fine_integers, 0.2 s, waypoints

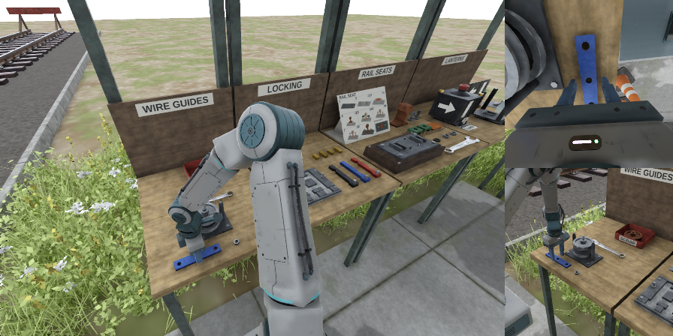R 462 73 829, 1 0 -100, -100 2 -1, 47. Base. Camera 0 109 1504, 70 -38 -60, -48 -88 0
46175,7261,82870,-21896,22421,-169,4717,0,0,0

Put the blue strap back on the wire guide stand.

46212,7299,81554,-21896,22414,-191,4717,3,0,2
